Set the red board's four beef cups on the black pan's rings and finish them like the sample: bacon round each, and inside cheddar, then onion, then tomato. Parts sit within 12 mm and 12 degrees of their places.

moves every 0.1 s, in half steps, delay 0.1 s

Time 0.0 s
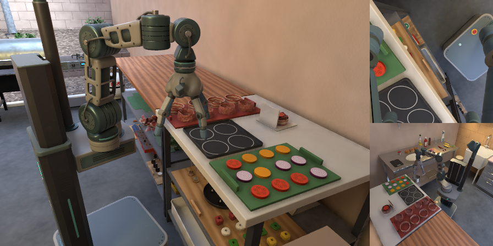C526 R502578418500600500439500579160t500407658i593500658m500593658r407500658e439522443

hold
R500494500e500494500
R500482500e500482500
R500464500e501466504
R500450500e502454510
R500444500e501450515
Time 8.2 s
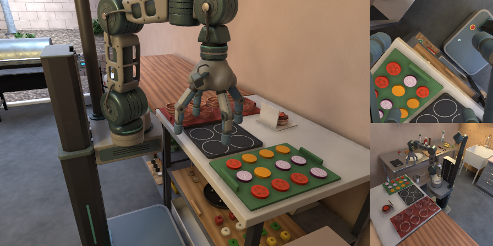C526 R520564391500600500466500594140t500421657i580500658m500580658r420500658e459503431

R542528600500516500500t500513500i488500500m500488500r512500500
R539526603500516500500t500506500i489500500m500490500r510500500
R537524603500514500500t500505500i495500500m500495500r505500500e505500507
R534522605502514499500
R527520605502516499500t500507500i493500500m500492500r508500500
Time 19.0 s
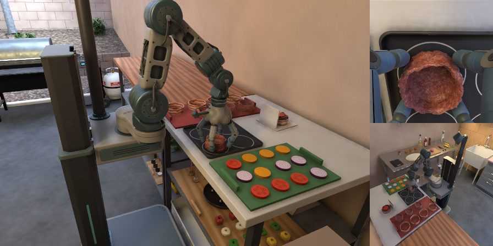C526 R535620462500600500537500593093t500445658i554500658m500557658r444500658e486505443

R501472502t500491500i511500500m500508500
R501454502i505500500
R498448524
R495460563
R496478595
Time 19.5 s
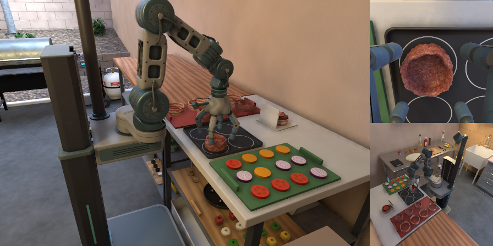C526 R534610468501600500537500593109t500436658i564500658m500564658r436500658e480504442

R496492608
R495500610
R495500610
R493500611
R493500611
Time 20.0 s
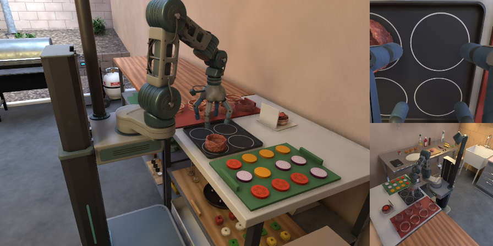C526 R532609497500600500537500593109t500436658i564500658m500564658r436500658e490504454

R495500610
R495500610e536514566
R495500608e531516568
R494500602e528516566
R496500589e522514560
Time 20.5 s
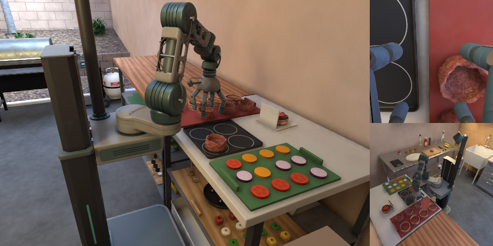C526 R531609526500600499537500593109t500436658i564500658m500564658r436500658e499507473

R496500565
R497500539
hold
hold
hold
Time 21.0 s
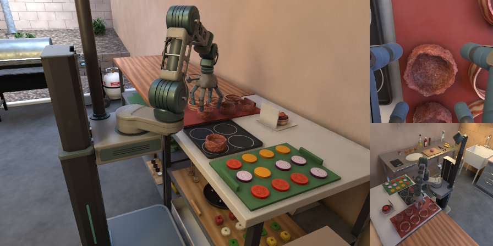C526 R530609536500600500537500593109t500436658i564500658m500564658r436500658e501509480

hold
hold
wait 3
R499514498t500504500i496500500m500496500r505500500
R501528497
R501538497t500504500i496500500m500496500r505500500
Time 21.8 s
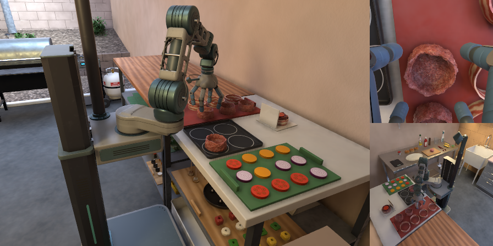C526 R530611535500600500537500593106t500438658i563500658m500563658r438500658e501510480

R500540500t500505500i496500500m500496500r505500500
R500530500t500505500i495500500m500495500r505500500
R500520500t500505500r505500500
Rt500505500i495500500m500495500r505500500
Rt500505500i495500500m500495500r505500500
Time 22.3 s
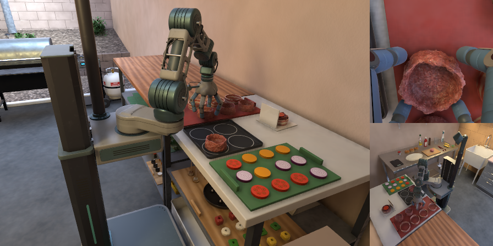C526 R530619535500600500537500593093t500445658i557500658m500557658r445500658e503511483

R500500500t500505500i495500500m500495500r505500500
Rt500505500i495500500m500495500r505500500
Rt500500499i495500500m500499500r505500500
Rt500501500i499500500r501500500
Rt500504499i495500499m500494499r505500499
Rt500506500i493500499m500492499r507500499
R500498500t500505499
R499484496
R498468488
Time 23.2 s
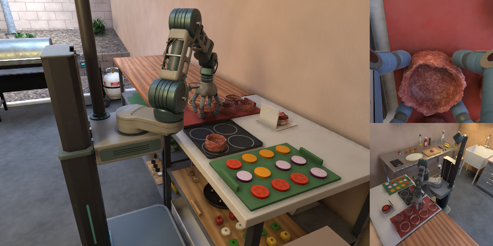C526 R530618535500600500537500593084t500450657i551500658m500552658r450500658e502511483

R493458462
R488458432
R484470410
R480486399
R482498396
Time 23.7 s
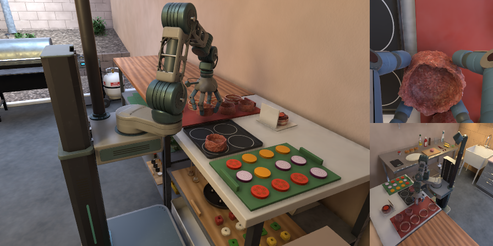C526 R528609520501600501537499593083t500450657i551500658m500552658r450500658e494506465

R481500394
R483506400
R483512411
R488520436
R493524462
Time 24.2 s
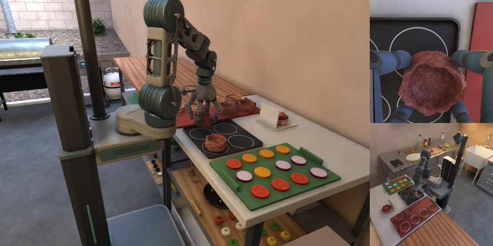C526 R523611494501600501537499593083t500450657i551500658m500552658r450500658e484504449

R498518484
hold
hold
hold
hold
hold
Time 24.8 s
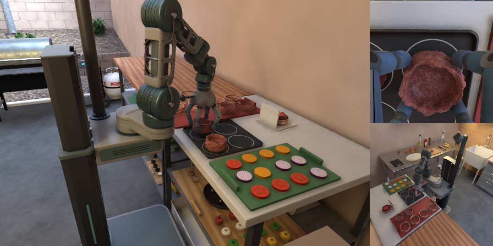C526 R523614491500600500537500593083t500450657i551500658m500552658r450500658e485504449

R501514502
R501526502
R500526500
R499516498e503508508
hold
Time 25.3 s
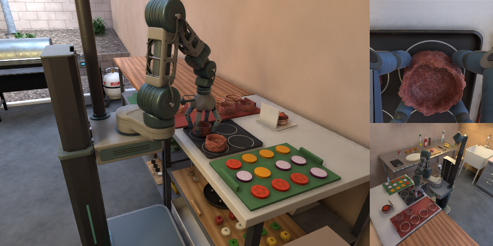C526 R523619491500600500537500593083t500450657i551500658m500552658r450500658e487505452

R497502499
hold
hold
Rt500503500i495500499m500495499r505500499
R500500500t500501500i498500500m500498500r502500500
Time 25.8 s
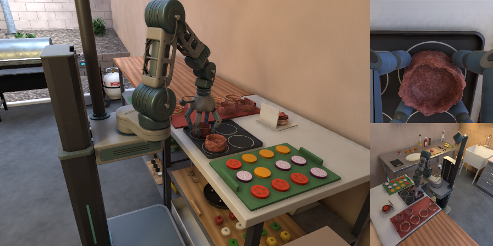C526 R523620491500600500537500593083t500450657i551500658m500552658r450500658e487505452

R501502502t500499500i501500500m500501500r499500500
Rt500497500i503500500m500503500r497500500
R500494500t500495500i505500500m500505500r495500500
R500482500t500486500i514500500m500514500r485500500
R500464500t500488500i511500500m500510500r488500500
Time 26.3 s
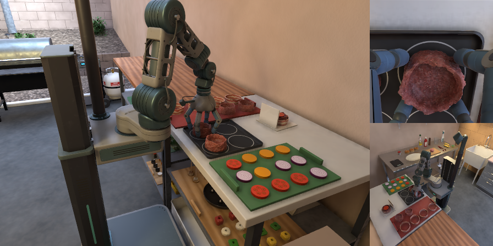C526 R523618491500600500537500593096t500443658i557500658m500558658r444500658e486505451

R504450505t500492500
R522454532t500498500
R540468562
R553486583
R557496588
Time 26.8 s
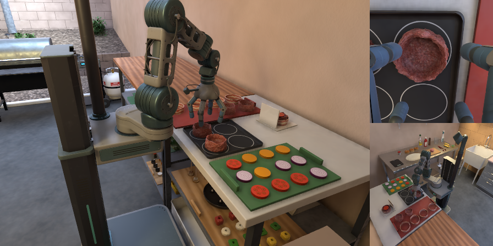C526 R530609502500600500537500593110t500435658i564500658m500565658r436500658e490505456

R557500588
R558500590
R557500588
R557500588
R557500588
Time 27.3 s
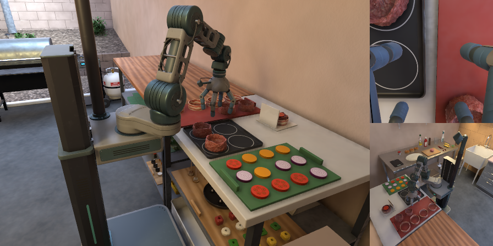C526 R545609526500600500537500593110t500435658i564500658m500565658r436500658e505510476

R555500588e546536568
R554500585
R551500575502498499500
R539502560
R526502544
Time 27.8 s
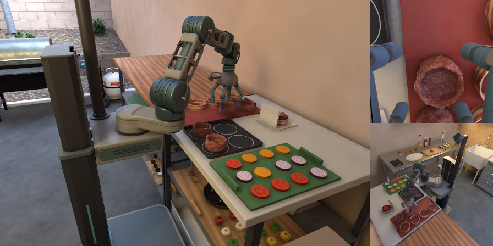C526 R558609547499600500536501593110t500435658i564500658m500565658r436500658e517519493

R514498521
hold
hold
hold
R500514500t500505500i496500500m500496500r505500500
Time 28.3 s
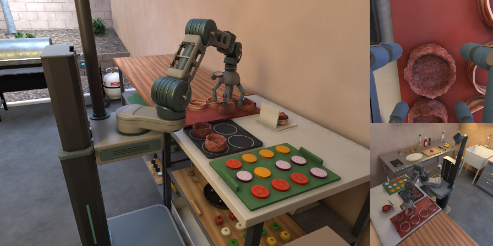C526 R560609549500600500536500593110t500435658i564500658m500565658r436500658e518520495

R502530499500502500500
R501540497t500505500m500496500
R499540498t500505500i496500500m500496500r505500500
R498530501t500505500i496500500m500496500r505500500
R500518500t500505500i496500500m500495500r505500500
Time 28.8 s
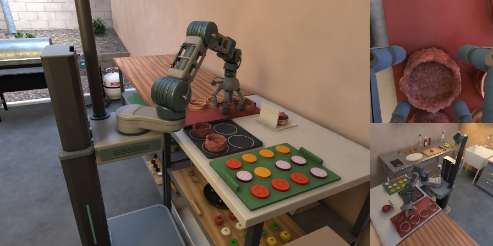C526 R560618549500600500537500593097t500443658i559500658m500559658r443500658e519523497

R500508500t500505500i495500500m500495500r505500500
Rt500505500i495500500m500495500r505500500
R500500500t500505500i495500500m500495500r505500500
Rt500505500i495500500m500495500r505500500
Rt500505500i495500500m500495500r505500500
Rt500501500i499500500m500499500r501500500
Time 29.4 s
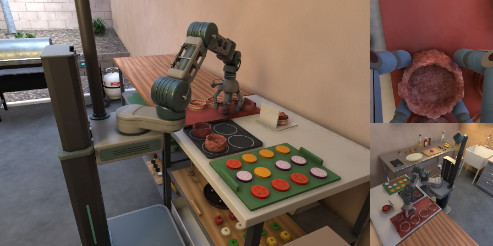C526 R560619549500600500537500593083t500451658i552500658m500552658r449500658e520523497

Rt500503499i494500499m500494499r506500499
Rt500504499i493500499m500492499r507500499
R500498500m500493499
R501482496r507500499
R501464485i494500499
R502456453
R501460421
R503474397
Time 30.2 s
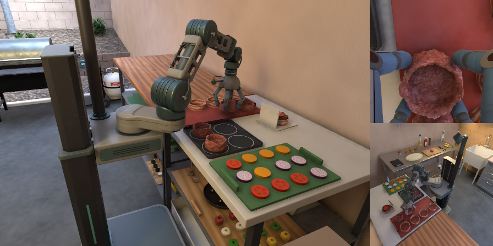C526 R560612543500600500537500593082t500451657i551500658m500552658r450500658e517518489

R504488388
R503498386
R503500384
R503498384e477490430
R505498385
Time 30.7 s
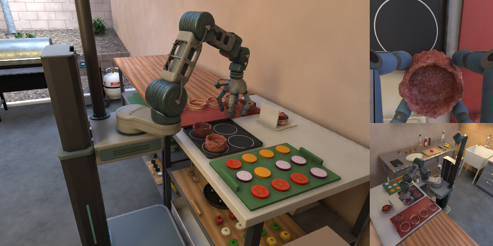C526 R561610513500600501537499593082t500451657i551500658m500552658r450500658e511512469

R505498385
R503500386
R502504389498500501500
R503512397
R503520427
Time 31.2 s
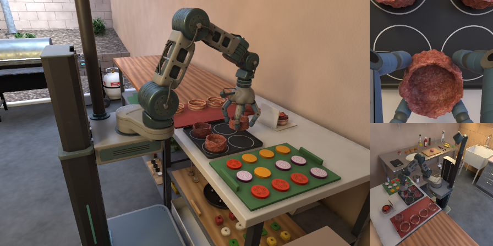C526 R563610483500600500537500593082t500451657i551500658m500552658r450500658e506510455

R501526457
R500518483
hold
R500500500
hold
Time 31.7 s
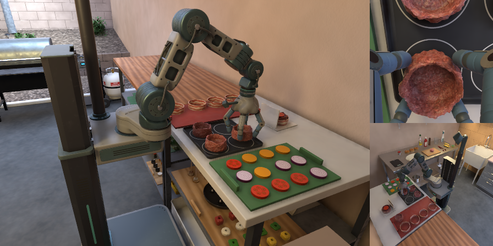C526 R563615474500600500537500593082t500451657i551500658m500552658r450500658e506511453

hold
hold
R500512500
R500524500
R500526500
R500516500
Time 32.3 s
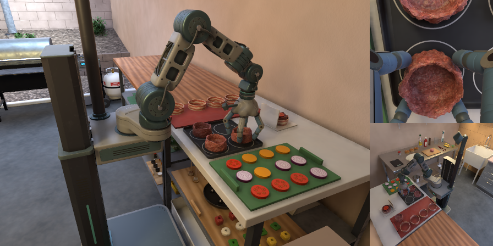C526 R563619474500600500537500593082t500451657i551500658m500552658r450500658e508512453

R497508499
hold
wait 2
R500500500t500502500i497500500m500497500r503500500
R500502500t500499500i499500500m500499500r499500500
Rt500498500i502500500m500502500r498500500
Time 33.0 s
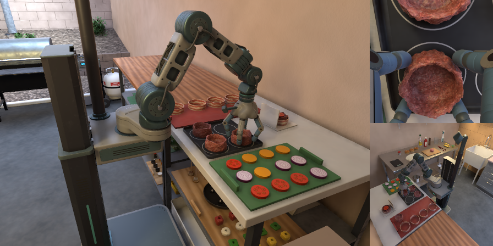C526 R563620474500600500537500593083t500450658i552500658m500552658r449500658e509512454

Rt500496500i504500500m500504500r496500500
R500494500t500489500i511500500m500511500r490500500
R500482500t500487500i512500500m500513500r487500500
R501462502m500509500r490500500
R501442502
R502420506
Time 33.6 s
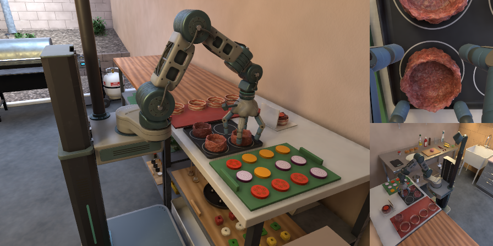C526 R563614475500600500537500593109t500436658i564500658m500564658r437500658e505510453

R506408517
R515424548
R525452580
R530480600e539516548
R530494606
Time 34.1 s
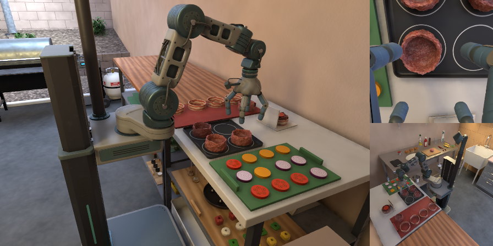C526 R567597487500600500537500593110t500436657i565500658m500565658r436500658e506509458

R530500606
R532500607
R532502605
R529500604
R529500604
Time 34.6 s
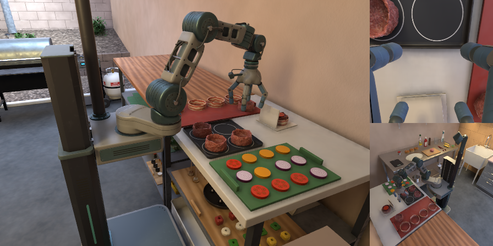C526 R575596515499600500537501593110t500436657i565500658m500565658r436500658e519515477

R532500605
R531502604
R531502604
R530504606
R529510602e534552583
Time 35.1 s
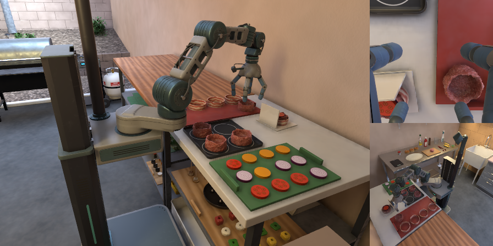C526 R582596543499600500537501593110t500436657i565500658m500565658r436500658e529525499

R526532589
R522552567
R512556538
R504546511
R501524497
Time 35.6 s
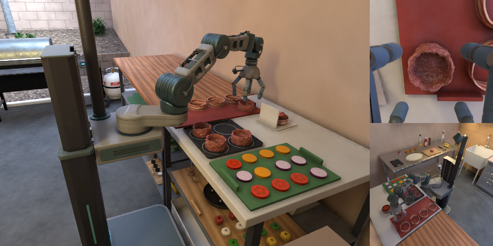C526 R587607561499600499537501593110t500436657i565500658m500565658r436500658e535536512

R501508497
hold
R498500501
R499502498t500505500i496500500m500496500r504500500
R501514497
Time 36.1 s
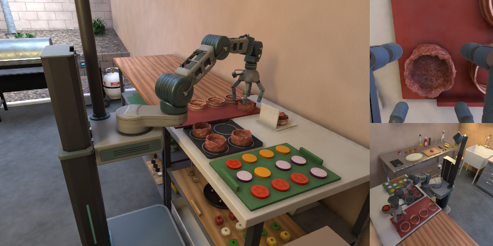C526 R587609560500600500537500593110t500436657i565500658m500565658r436500658e535536512

R504528499t500505500i496500500
R504538499t500505500i496500500m500496500r504500500
R502540499t500505500i496500500m500496500r504500500
R500530500t500505500i495500500m500496500r504500500
R500518500t500505500i495500500m500496500r504500500
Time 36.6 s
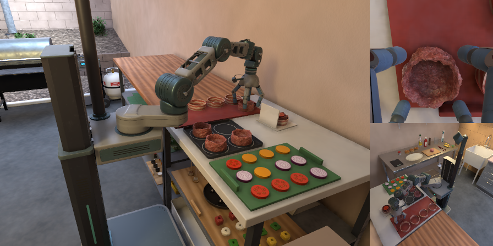C526 R588617560499600500537500593096t500444658i559500658m500559658r441500658e536539512

R500508500t500505500i495500500m500495500r505500500
Rt500505500i495500500r505500500
Rt500505500i495500500m500495500r505500500
Rt500505500i495500500m500495500r505500500
Rt500501500i495500500m500495500r505500500
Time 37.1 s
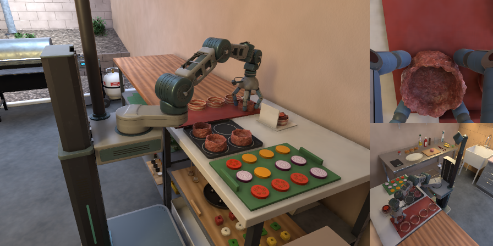C526 R588619560500600500537500593082t500451657i551500658m500553658r448500658e536539512

Rt500502499i496500499m500496499r504500499
Rt500505499i493500499m500493499r507500499
hold
R499496498m500493499
R499482498
R496464495r506500499
R482456475
R466458448e471456443
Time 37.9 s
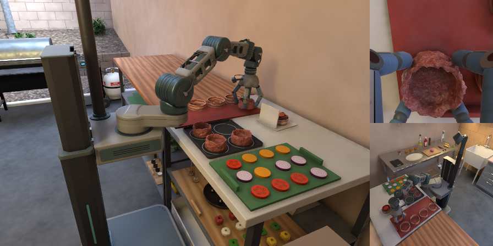C526 R586613558500600500537500593081t500452657i551500658m500552658r449500658e534535510

R451472424
R442488410
R437498408
R437500408
R439498407
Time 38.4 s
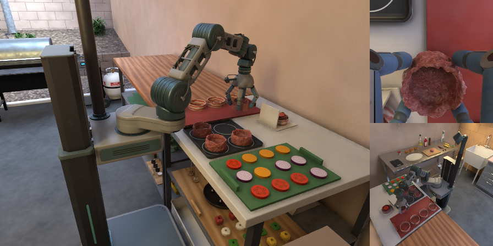C526 R572610535500600500537500593081t500452657i551500658m500552658r449500658e522521488

R439498407
R439498407
R439500407
R442502410
R445506420
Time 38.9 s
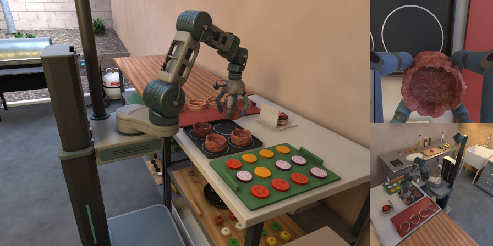C526 R556610511500600500537499593081t500452657i551500658m500552658r449500658e507511469

R463518445
R482528473
R495522491
hold
hold
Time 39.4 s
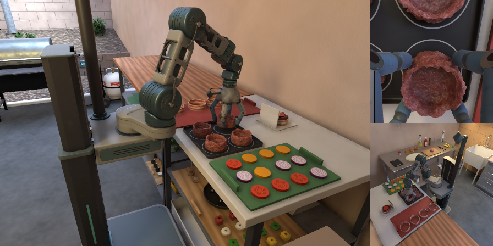C526 R551615503500600500537500593081t500452657i551500658m500552658r449500658e504510464

hold
hold
R500500500
R500508500
R500520500
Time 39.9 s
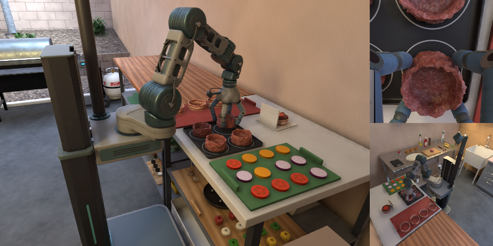C526 R551615503500600500537500593081t500452657i551500658m500552658r449500658e504510464

R502526499
R502520499
R500512500e502512499
Re496510495
hold
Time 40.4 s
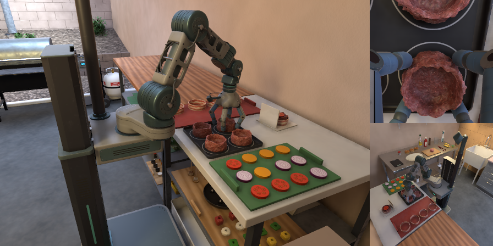C526 R551620503500600500537500593081t500452657i551500658m500552658r449500658e506513465

hold
hold
hold
R500500500t500503499i495500499m500495499r505500499
R500502500t500501500i498500500m500498500r502500500
R500502500t500499500i501500500m500501500r499500500
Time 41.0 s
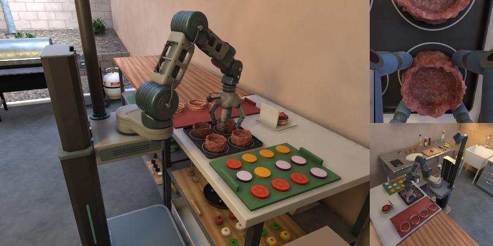C526 R551620503500600500537500593082t500452657i551500658m500553658r449500658e506513465

Rt500497500i503500500m500503500r497500500
R500494500t500495500i505500500m500505500r495500500
R500484500t500482500i516500500m500517500r484500500
R498464501t500481500i517500500r483500500
R492450507m500511500r487500500
R467452527500498500500i506500499m500504499r494500499
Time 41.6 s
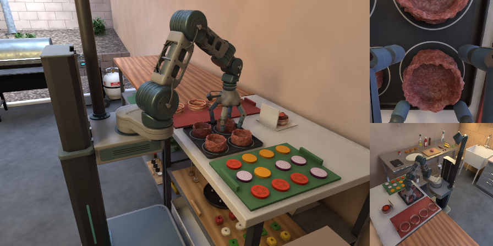C526 R551615503500600500537500593116t500433658i566500658m500568658r433500658e503511463

R442464546500494500500
R426480561500492500500
R421494565500494500500
R422500567500494500500
R422500567500492500500
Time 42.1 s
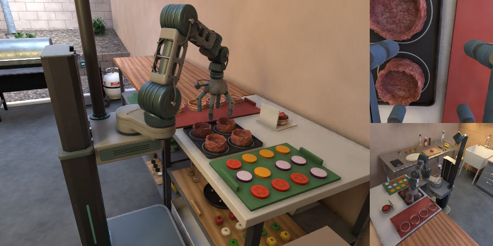C526 R534609516501600500533500594121t500430657i570500657m500570657r430500657e496508466

R419500565501492502500
R419502565501494502500
R421500565501494502500
R422500567500494500500
R422500567500492500500
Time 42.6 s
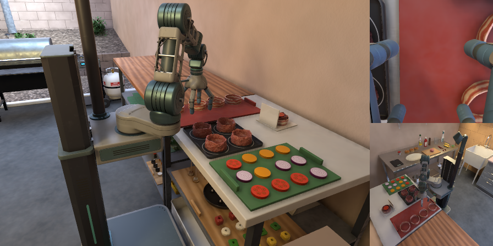C526 R513609533500600500527500596121t500430657i570500657m500570657r430500657e493507475

R421500565501492502500
R424502561501494502500
R431506557501494502500
R449514542
R470520524500498500500e490514525
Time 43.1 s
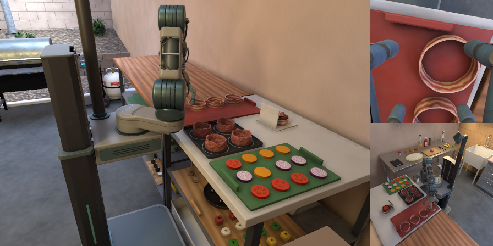C526 R493610550500600500521500598121t500430657i570500657m500570657r430500657e491509488

R486514509
hold
hold
hold
R503510501t500505500i494500500m500494500r506500500
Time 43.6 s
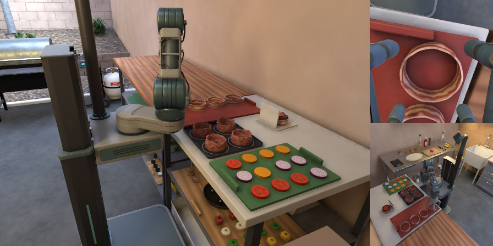C526 R490612551500600500521500598121t500430657i570500657m500570657r430500657e490511489

R505522502
R503530503t500505500m500494500r506500500
R500530500t500505500i494500500m500494500r506500500
R500524500t500505500i495500500m500494500r506500500
R500516500t500505500i495500500m500495500r505500500
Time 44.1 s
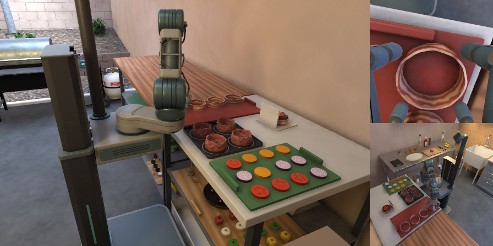C526 R491618552500600499521501598106t500437657i563500657m500562657r437500657e490513493

Rt500505500i495500500m500495500r505500500
Rt500505500i495500500m500495500r505500500
Rt500505500i495500500m500495500r505500500
Rt500501500i498500500m500498500r502500500
Rt500504500i493500500m500493500r506500500
Rr507500500
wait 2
